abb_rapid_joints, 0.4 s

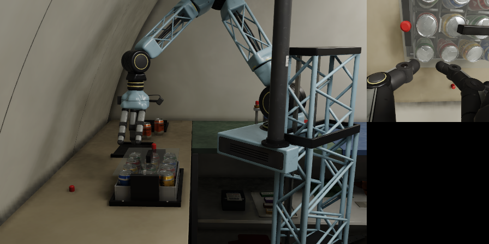R joints -5 31 60 119 -33 47 -53, 379 453 1007, -3 6 -100, -73 68 6, 29, tips 0 -27 176, 30 124 157, 0 25 178, -30 120 161. Torso joints 494. Base. Camera -754 1198 1362, 74 -64 -22, -65 -76 0
MoveAbsJ [-5.0,31.3,60.1,118.6,-33.0,47.1,-53.4], vmax, fine, tool0;
g_MoveTo 29.0;
Set_thumb [0.0,-27.1,175.6];
Set_index [30.3,124.4,156.9];
Set_middle [0.0,25.2,177.8];
Set_ring [-30.3,120.0,161.1];
Set_torso [494.4];
Set_base [0.0,0.0,0.0];

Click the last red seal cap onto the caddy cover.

MoveAbsJ [-19.2,38.2,52.0,108.8,-39.9,46.3,-46.2], vmax, fine, tool0;
g_MoveTo 29.4;
Set_thumb [0.0,-27.4,175.5];
Set_index [30.3,124.5,156.8];
Set_middle [0.0,25.4,177.8];
Set_ring [-30.3,125.5,156.2];
